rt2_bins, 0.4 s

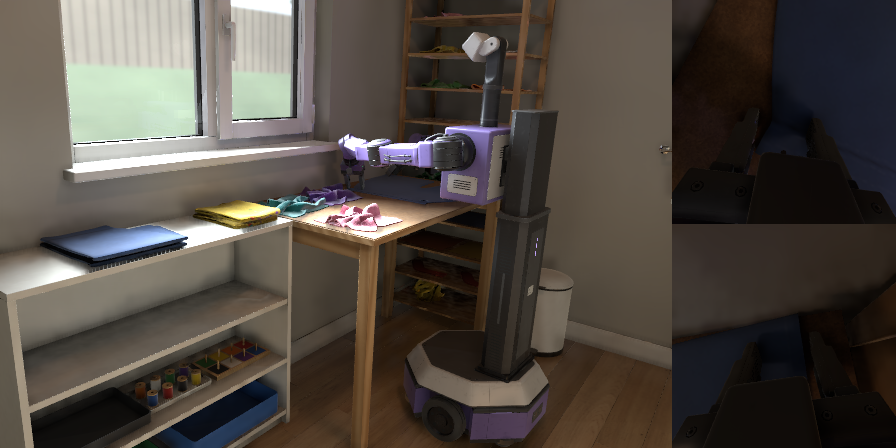R 759 -478 799, 62 6 -78, 5 -100 -3, 54. L 664 -56 798, 12 -41 -90, -93 -35 4, 54. Base. Camera -780 1818 1243, 62 -75 -25, -76 -64 3

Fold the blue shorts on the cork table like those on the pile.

0 127 128 129 137 128 132 125 127 128 129 125 138 124 125 128 128 128
